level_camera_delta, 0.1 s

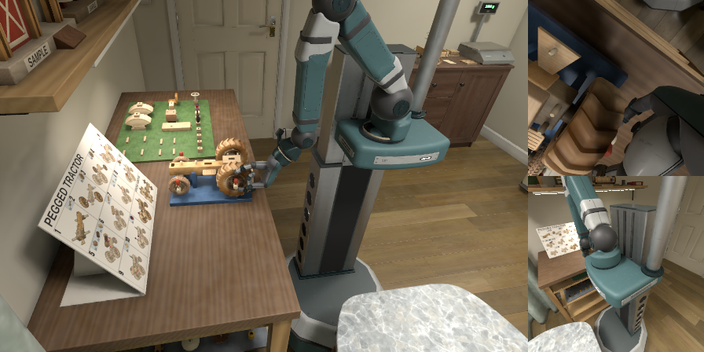R -49 607 805, -98 16 -8, 17 98 -14, 24, tips 15 23 124, 21 90 125, 6 34 76. Base. Camera 1560, 3 59 80, 100 -4 0

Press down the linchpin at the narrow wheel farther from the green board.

R500500500500500500499t500501500i500500500m499500499 B500500500
